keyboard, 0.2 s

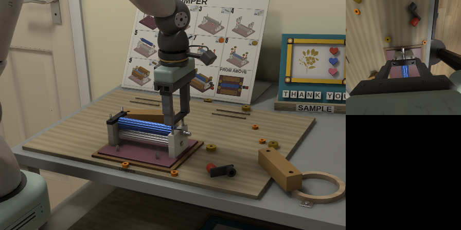R -14 493 1204, 0 100 0, -47 0 -88, 67. Camera 611, -2 38 92, 100 5 0

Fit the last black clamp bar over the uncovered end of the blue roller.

> f8 x5
